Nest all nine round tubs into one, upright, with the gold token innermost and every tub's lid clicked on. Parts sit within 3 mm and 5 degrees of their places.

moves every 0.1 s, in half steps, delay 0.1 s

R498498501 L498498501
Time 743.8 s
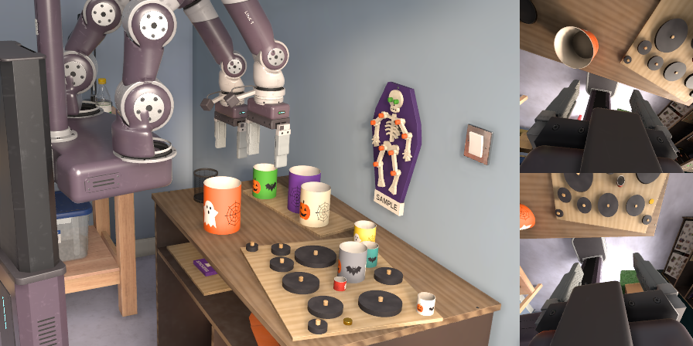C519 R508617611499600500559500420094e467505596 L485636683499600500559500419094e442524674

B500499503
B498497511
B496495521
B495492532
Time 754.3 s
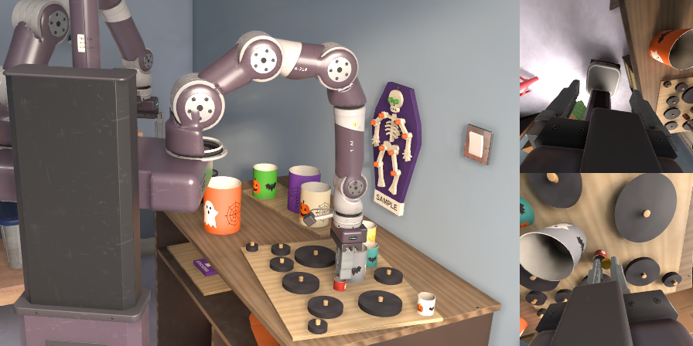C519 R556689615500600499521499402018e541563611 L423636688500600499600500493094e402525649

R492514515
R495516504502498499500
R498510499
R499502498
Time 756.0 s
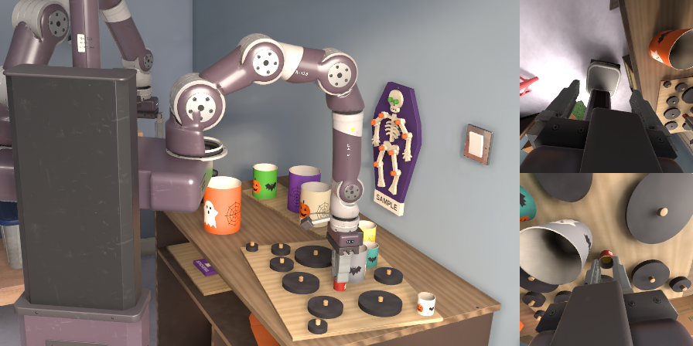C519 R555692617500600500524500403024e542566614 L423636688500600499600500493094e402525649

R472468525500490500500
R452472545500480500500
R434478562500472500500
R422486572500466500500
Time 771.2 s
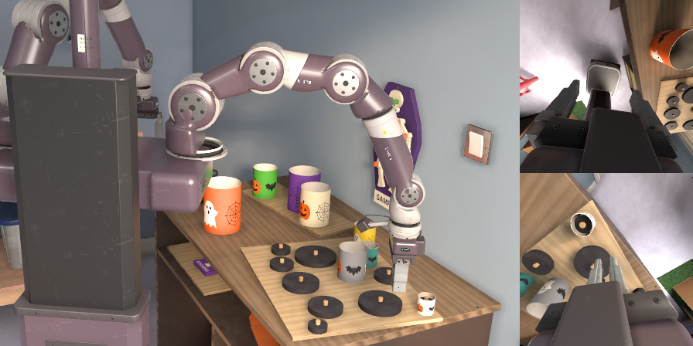C519 R581682587501600500491500400014e546565590 L423636688500600499600500493094e402525649

R392504462501514502500
R394506461499516502500
R392508462499518502500
R396512463500520500500
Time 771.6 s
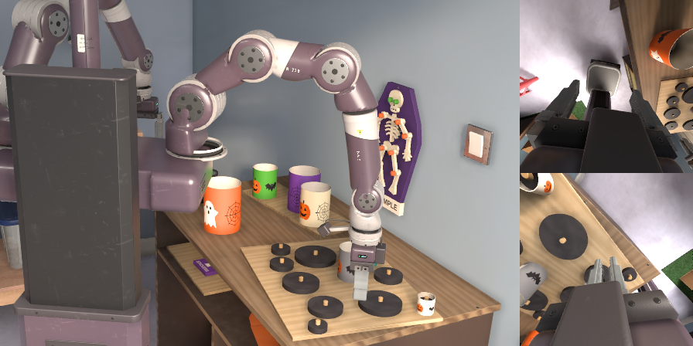C519 R559683579500600500481500402014e540559583 L423636688500600499600500493094e402525649

R403516465500520500500
R422518472501516502500e491514459 Le500502500
R447522482501512502500e500520469
R475518491
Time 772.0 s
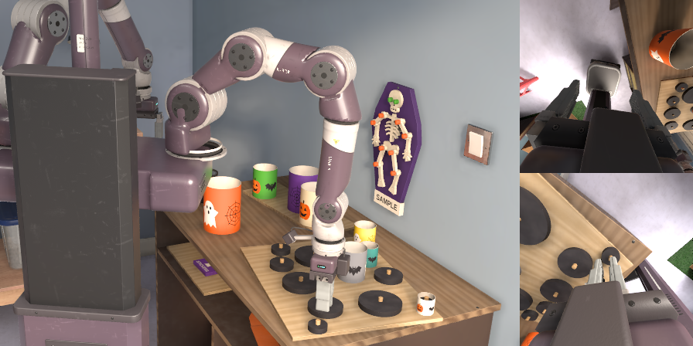C519 R540687572500600500468500405014e536559574 L423636688500600499600500493094e402525649

R489508497
hold
R498498501
hold
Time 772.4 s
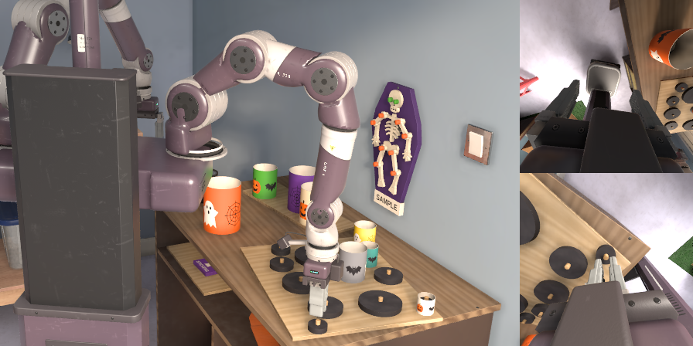C519 R538688572500600500467500406014e537561572 L423636688500600499600500493094e402525649

hold
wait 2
R500512500500502500509
R500526500
R500530500
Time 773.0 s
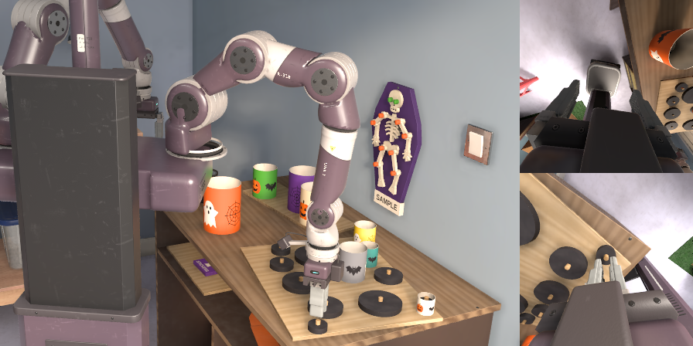C519 R538689572500600500466500406024e537562572 L423636688500600499600500493094e402525649

R500524500499498498500
R500512500
hold
hold
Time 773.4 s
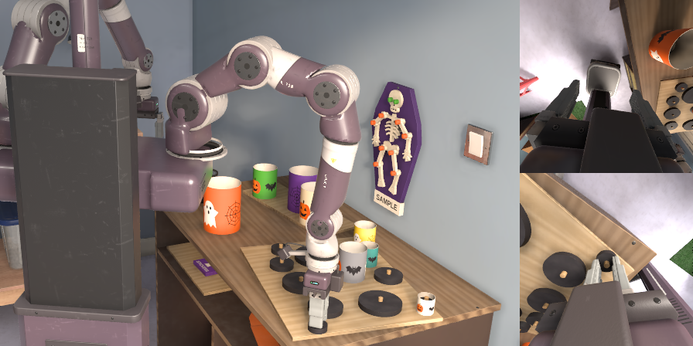C519 R539695572500600500467500406023e538568572 L423636688500600499600500493094e402525649

R498498499500500500477
hold
hold
hold
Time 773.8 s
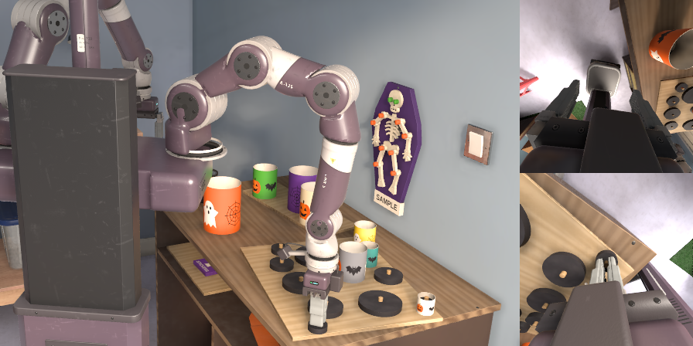C519 R539695572500600500467500406009e538568572 L423636688500600499600500493094e402525649

R500496500
R502484501
R507472504500498500500
R530462510499492498500
R557458517498488494500
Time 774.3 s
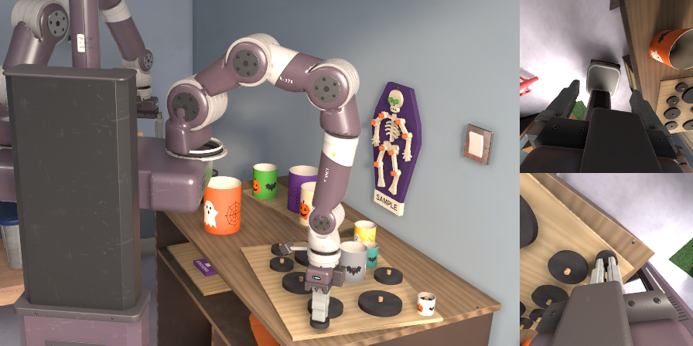C519 R540691572500600500468500405009e538565573 L423636688500600499600500493094e402525649

R578464526498484494500
R590472531498482492500
R596478531498482492500
R598482531497484490500
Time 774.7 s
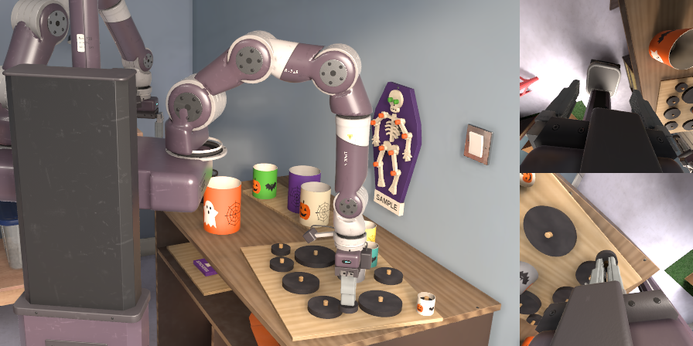C519 R557684578505600499479500402009e540559580 L423636688500600499600500493094e402525649

R596484531499486490500
R594488532499488490500
R596488531499490490500
R596488531499490490500
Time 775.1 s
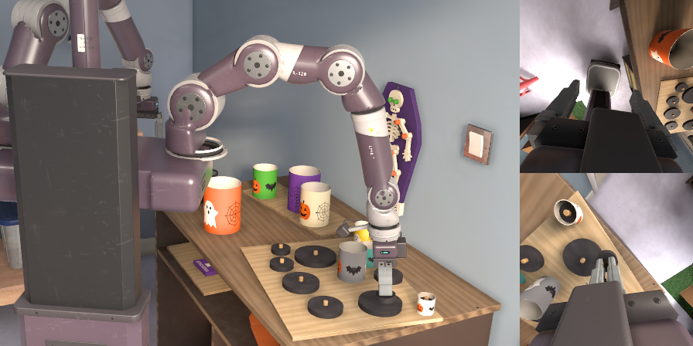C519 R578682584511599498489499401009e543560587 L423636688500600499600500493094e402525649

R592490530501490489500
R582492527502492491500
R559496519500494494500
R536500511
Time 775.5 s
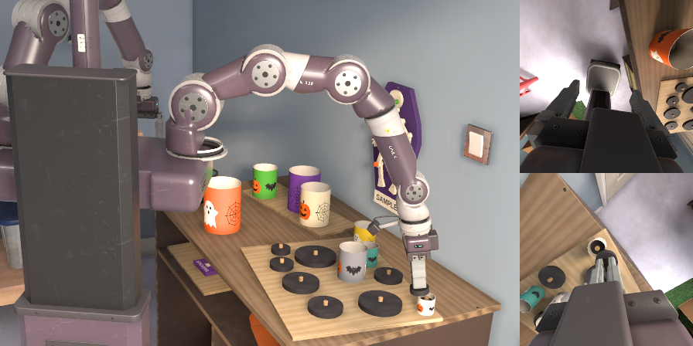C519 R597680591517599499496500400009e547566592 L423636688500600499600500493094e402525649

R516500504501498496500
R504498501
R498498499
hold
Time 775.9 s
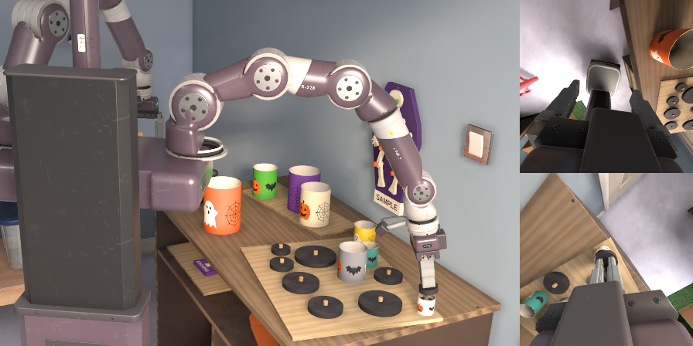C519 R601680592519598499497500400009e547568593 L423636688500600499600500493094e402525649

hold
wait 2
R490508507
R482516516500498500500
R487520512
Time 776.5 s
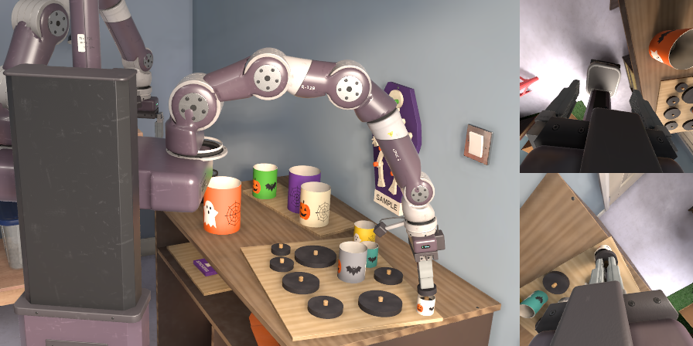C519 R599682593519598499497500400009e547569594 L423636688500600499600500493094e402525649

R497516505500498500500
R506508500
R510500497
R510498497
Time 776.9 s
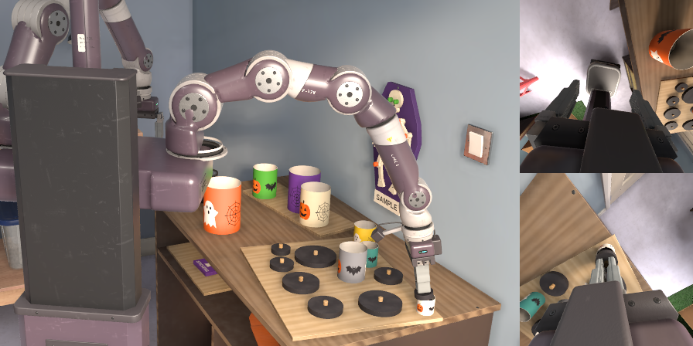C519 R600685594519598500498500400009e548572595 L423636688500600499600500493094e402525649

R510498499
R508502500
R506508498
R504508499500500508500
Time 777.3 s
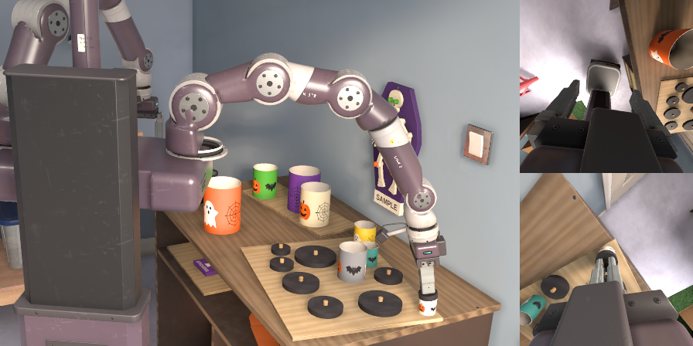C519 R602686594518598500498500400009e548574595 L423636688500600499600500493094e402525649

R504504499499500519500
R502504499501500525500
R500504500501500525500
R499500498500500516500
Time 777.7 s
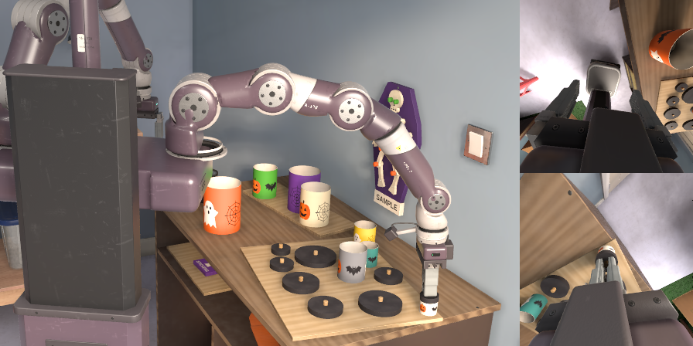C519 R603687594505600500498500400009e550580595 L423636688500600499600500493094e402525649

hold
R498496499
hold
hold
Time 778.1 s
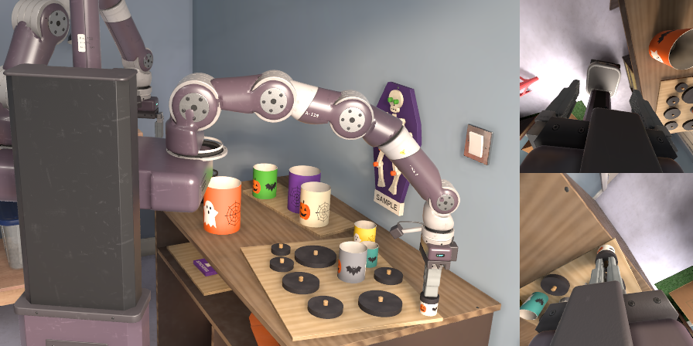C519 R603687594500600500498500400009e550585595 L423636688500600499600500493094e402525649

hold
R498510499
R498522499
R496526499
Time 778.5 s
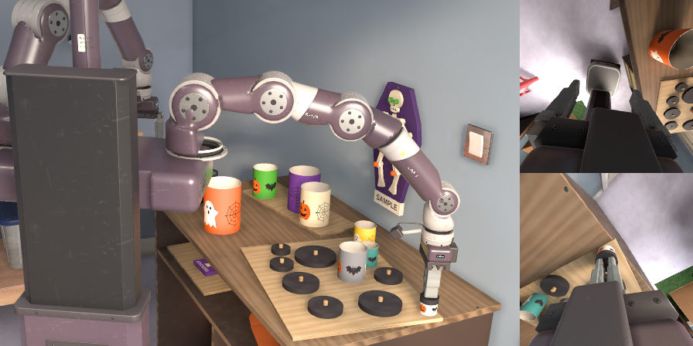C519 R603688594500600500498500400009e550586595 L423636688500600499600500493094e402525649

R496534499
R496536499
R496530499
R496516499
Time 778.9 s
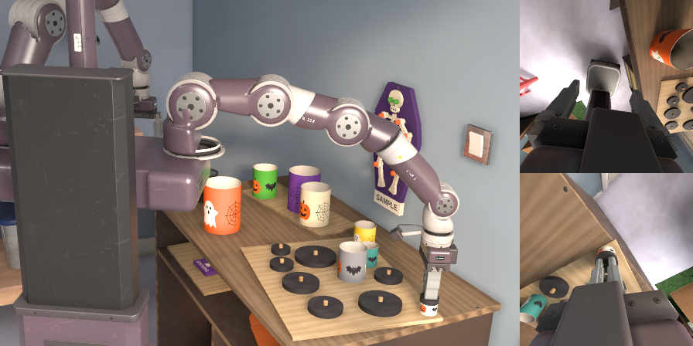C519 R603689594500600500498500400010e550589595 L422636688500600499600500493094e403525649

R494500502
R492474508501498502500
R485450521500496500500
R474436549500490500500
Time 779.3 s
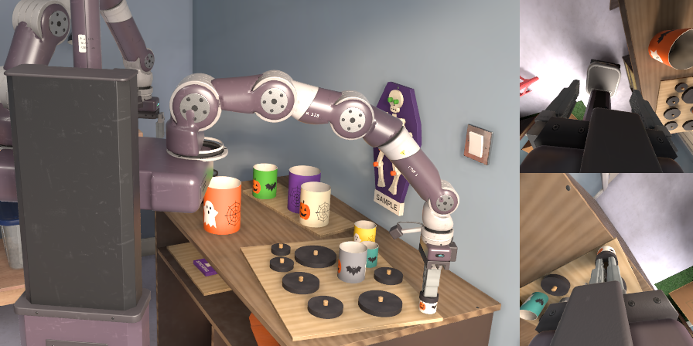C519 R603686595500600500499500400010e550585595 L424636688499600499600501493094e402525649

R459442576500482500500
R454456594500478500500
R453470600501476502500
R454478602501474502500
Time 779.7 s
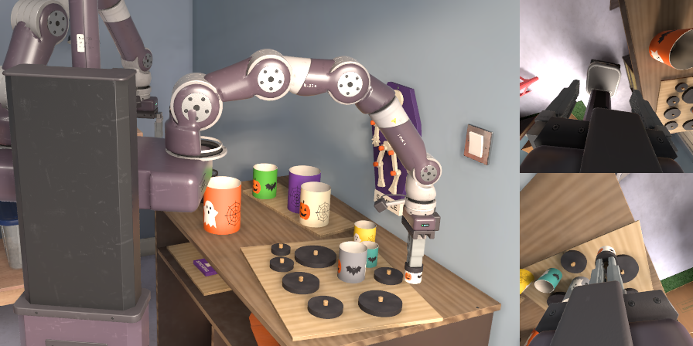C519 R595676611501600499512499401009e548569604 L423636688500600499600500493094e402525649

R451482601501474502500
R450482603502474501500
R450484603502474501500
R453486598502474499500
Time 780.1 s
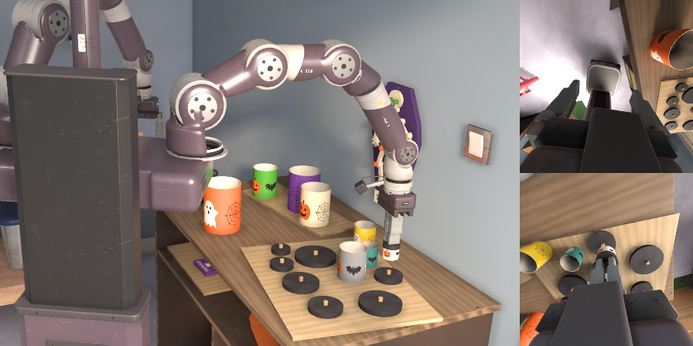C519 R585673633500600499531499405009e543562618 L423636688500600499600500493094e402525649

R457488591500476500500
R465494568500482500500
R479498543502488499500
R489500520502494501500
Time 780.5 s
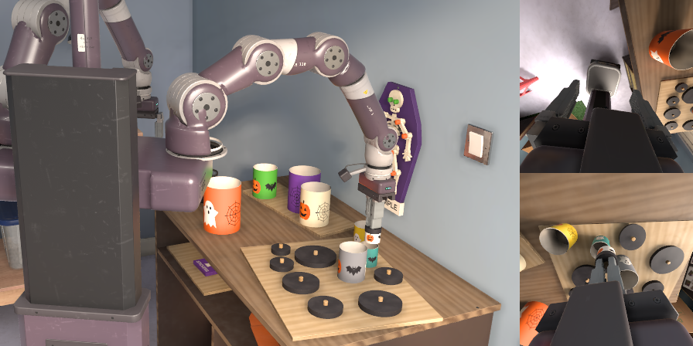C519 R577671650501600499544499410009e538560629 L423636688500600499600500493094e402525649

R495498505
hold
hold
hold
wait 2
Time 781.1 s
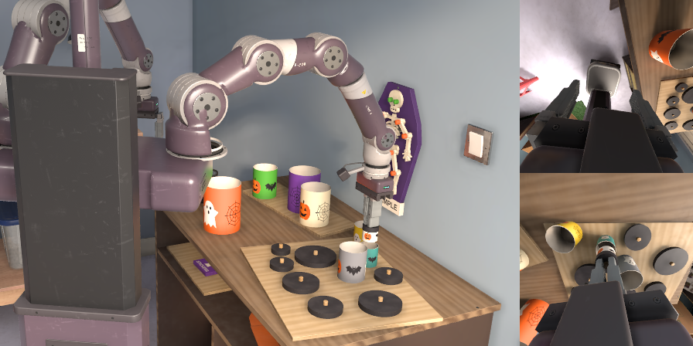C519 R577671652500600500546500411009e537560631 L423636688500600499600500493094e402525649

R498508501
R500520500
R500540500
R500554500
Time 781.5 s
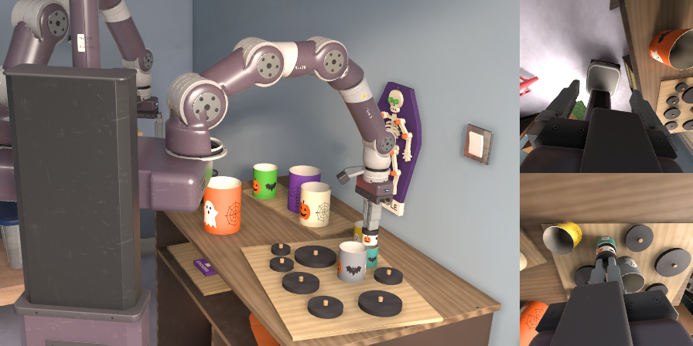C519 R577675652500600500546500411009e538562631 L423636688500600499600500493094e402525649

R498552499
R498538499
R498528499
R498522499
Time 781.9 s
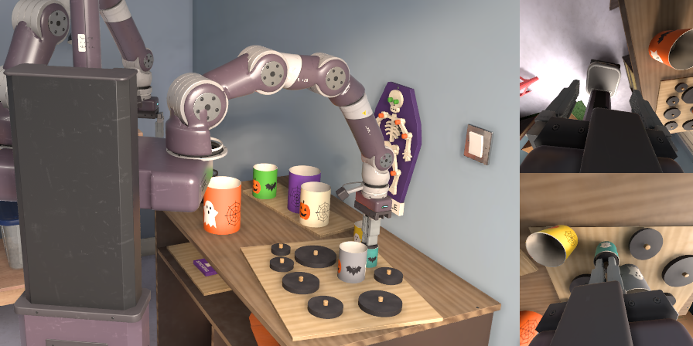C519 R577685652500600500546500411009e539572632 L423636688500600499600500493094e402525649

R497514497
hold
hold
R498496499
R498496499500498500510
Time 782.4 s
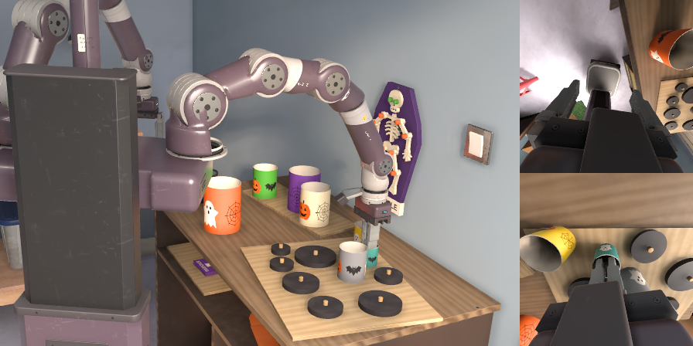C519 R577688652500600500546500411009e540575632 L423636688500600499600500493094e402525649

R498496499500498500505
hold
R498498499
R498496499
R498484499
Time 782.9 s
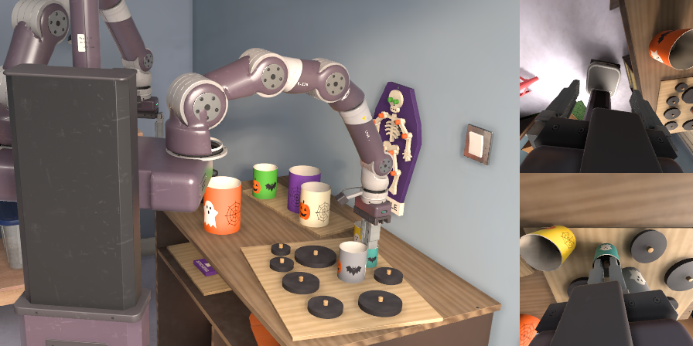C519 R577688652500600500547500412014e540575632 L423636688500600499600500493094e402525649

R497468497
R491452490500502500500
R477442477500504500500
R457446456500506500500
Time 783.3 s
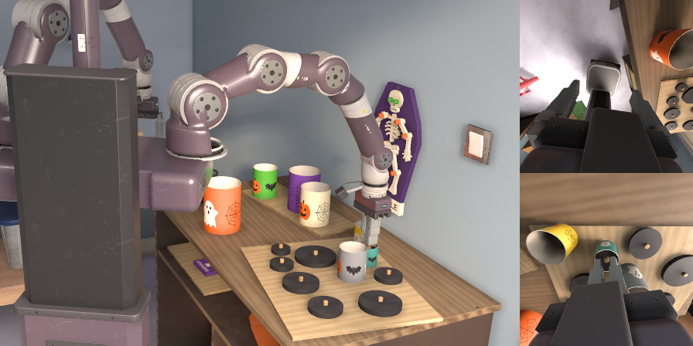C519 R576682651500600500546500411014e539569632 L423636688500600499600500493094e402525649

R441460438500506500500
R430474428500508500500
R427486423500510500500
R425492423499512502500
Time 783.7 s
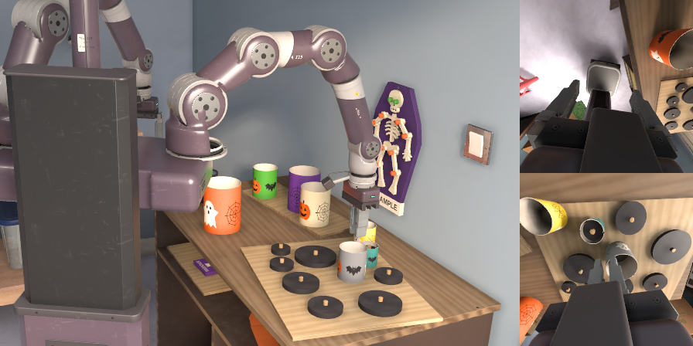C519 R565674640501600500542500409014e535554626 L423636688500600499600500493094e402525649

R425494423499514502500
R430496428498514501500
R436496435500514500500
R451496449500510500500
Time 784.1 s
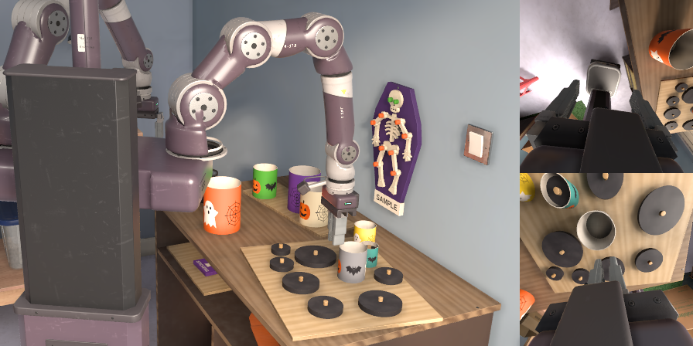C519 R550672625501600500533500406014e533548618 L423636688500600499600500493094e402525649

R468498467499508502500
R483498484
hold
hold
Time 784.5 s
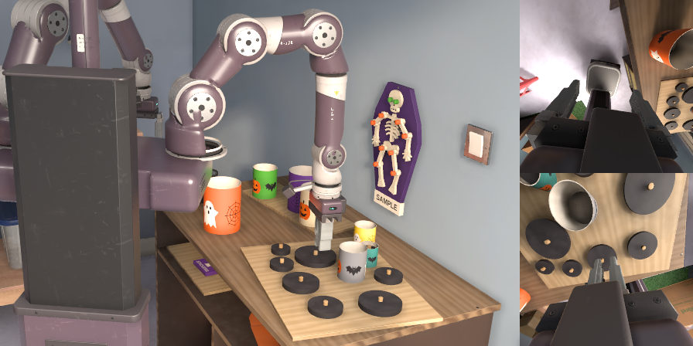C519 R543672617500600500527500404014e532546614 L423636688500600499600500493094e402525649

hold
hold
B506504500
B518510499
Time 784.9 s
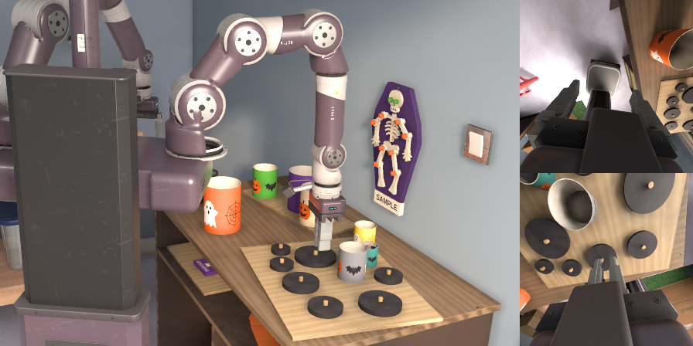C519 R543672617499600500528500404014e532546614 L423636688500600499600500493094e402525649

R497498503499500498500 B531517498
B541523497
B548528497
R497498503 B553530497
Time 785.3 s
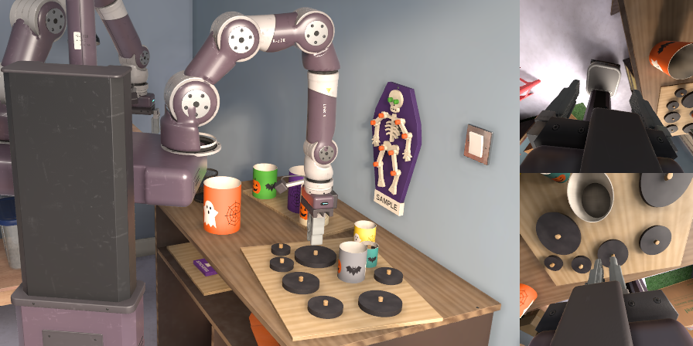C519 R538672628500600500527500404014e526546626 L418636699500600500600500493094e397525661

B554531497
B551529496
B545526497
B536521498
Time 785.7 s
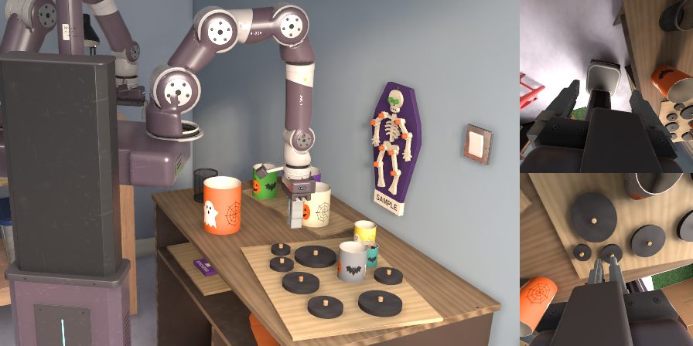C519 R526672651500600499526499403014e516546647 L408636723500600499600500492094e387525684

B525515498
B513507499
hold
hold
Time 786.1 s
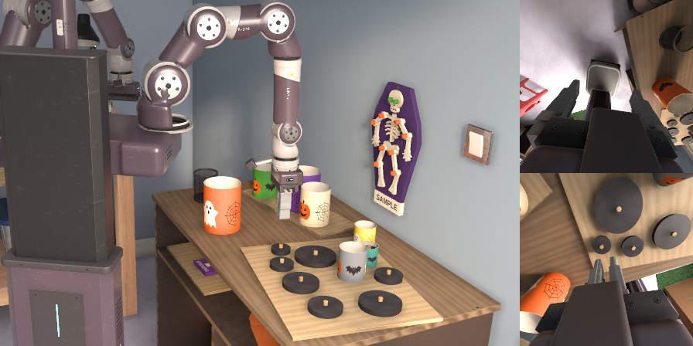C519 R521672662500600499525499403014e510546658 L402636736500600499600500491094e381524696

hold
hold
hold
hold
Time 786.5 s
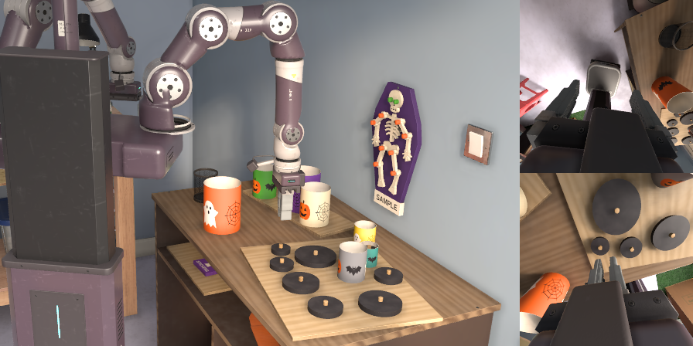C519 R522672661500600500526500403014e510546659 L403636734500600499600500491094e381525696

hold
hold
hold
hold
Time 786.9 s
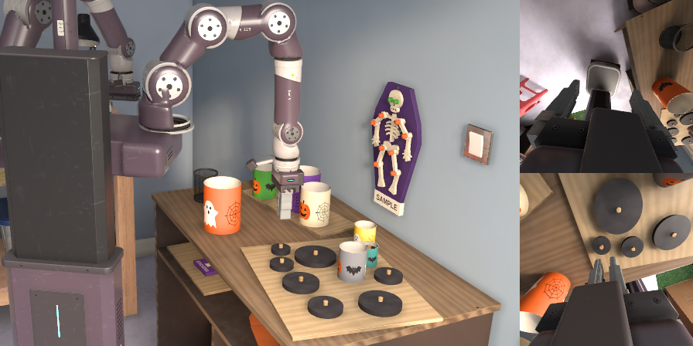C519 R521672662500600500526500403014e510546659 L403636735500600499600500491094e381525696

R497512503
R497530505500498500500e522530511 Le499500498
R498554509500496500500e533554516
R499570511502496499500e526568518 Le500498500
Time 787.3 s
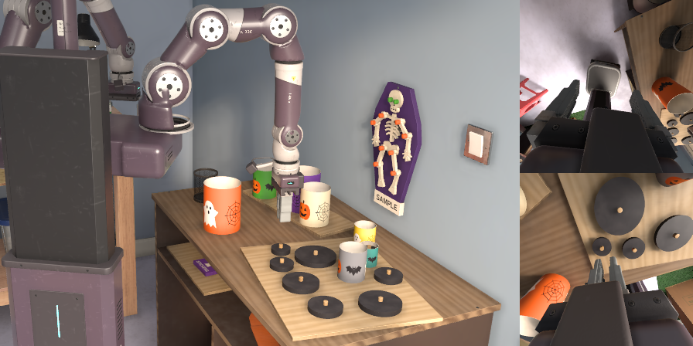C519 R521675662500600500526500403014e512549660 L403636735500600499600500491094e381525696

R498562509499496498500e516562514
R497542503e511542509
R496520501e505522503 Le500502500
R496504499502500499500
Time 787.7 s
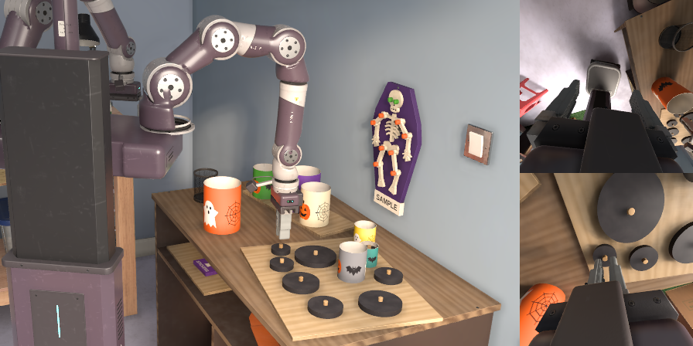C519 R521688664500600500529500404014e516561663 L403636735500600499600500491094e381525696

hold
hold
hold
hold
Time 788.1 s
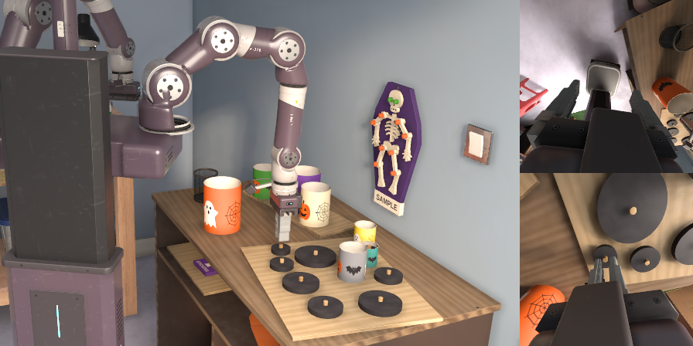C519 R521689664500600500529500404014e516562663 L403636735500600499600500491094e381525696

hold
R496510501500498500509
R494522502
R494528502
R496526499
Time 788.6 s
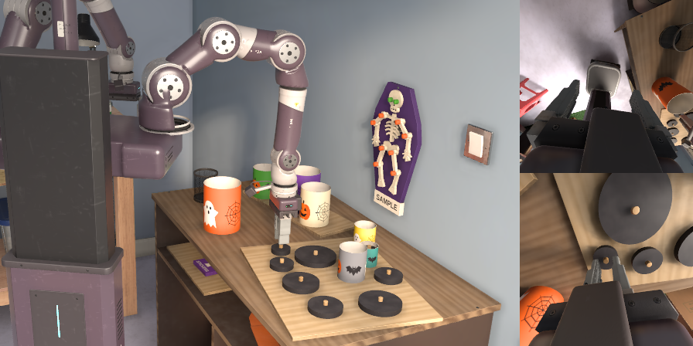C519 R521691665500600500529500404023e517564663 L403636735500600499600500491094e381525696

R498514499
hold
hold
hold
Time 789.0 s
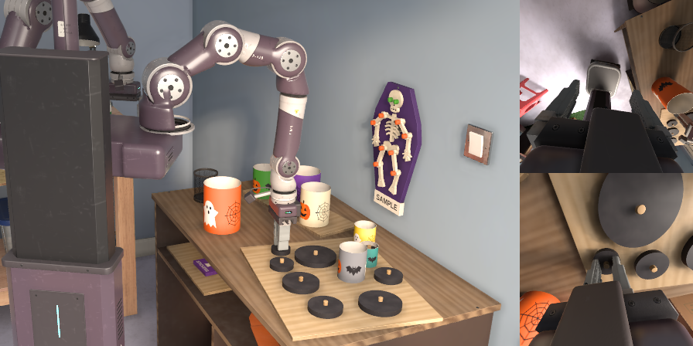C519 R520695665500600500529500404023e517568664 L403636735500600499600500491094e381525696

hold
R499498498500500500476
hold
hold
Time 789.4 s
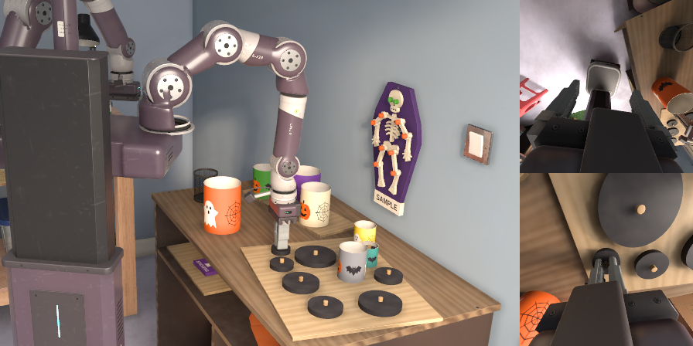C519 R521695665500600500529500404009e517568664 L403636735500600499600500491094e381525696

hold
R499490498
R502476499
R517458495501502498500
R544444488501508496500
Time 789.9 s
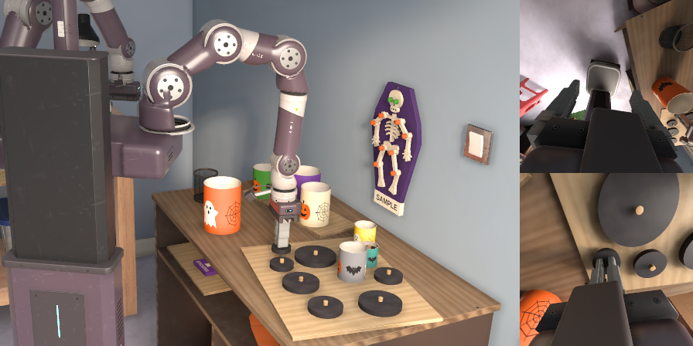C519 R521693665500600500529500404009e517566663 L403636735500600499600500491094e381525696

R571442480500512494500
R592452479502514493500
R604466477502514491500
R607476474503514489500
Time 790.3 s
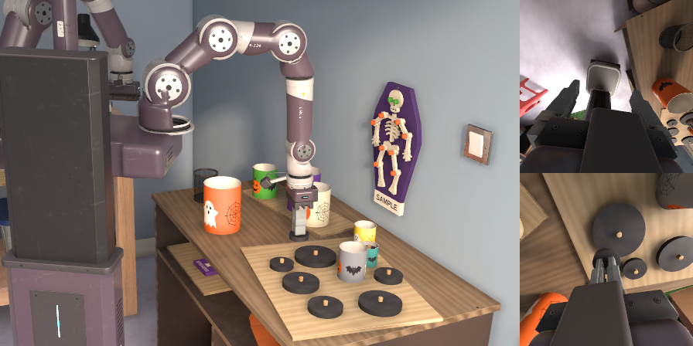C519 R535682662504600501522500402009e517557658 L403636735500600499600500491094e381525696

R606480472501512489500
R607482474501512489500
R605486475501510489500
R601490476501508489500
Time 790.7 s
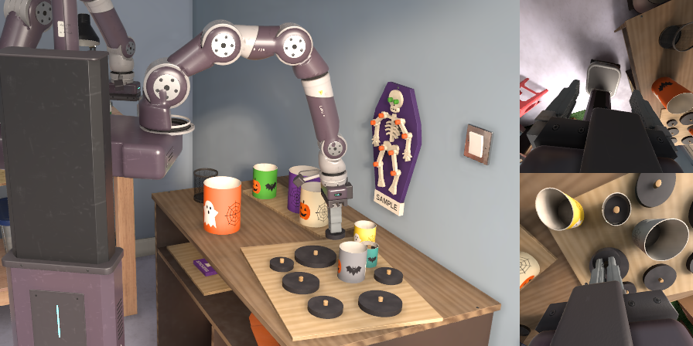C519 R558678657511599502513500401009e521559652 L403636735500600499600500491094e381525696

R583494479499506490500
R558498486500504492500
R531500491
R511500495501502498500
